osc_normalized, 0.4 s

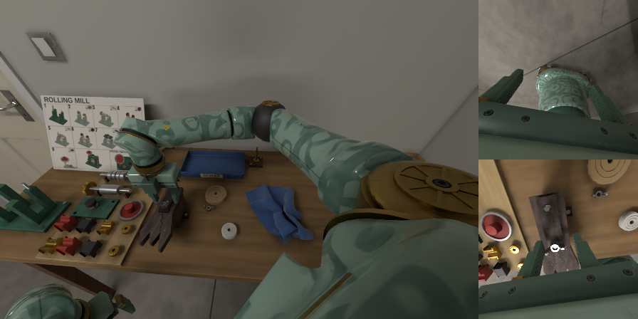R 496 -139 944, 0 0 -100, -72 -69 0, 47. L 390 128 780, 0 0 -100, 0 -100 0, 110. Base. Head -46 42. Camera 127 -60 1374, 52 -53 -67, -72 -70 0

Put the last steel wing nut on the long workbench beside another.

[-0.019, 0.067, -0.039, -0.002, 0.004, 0.241, 0.14, 0.000, 0.000, 0.000, 0.000, 0.000, 0.000, -1.00, 0.000, 0.000, 0.000, 0.000, 0.000]
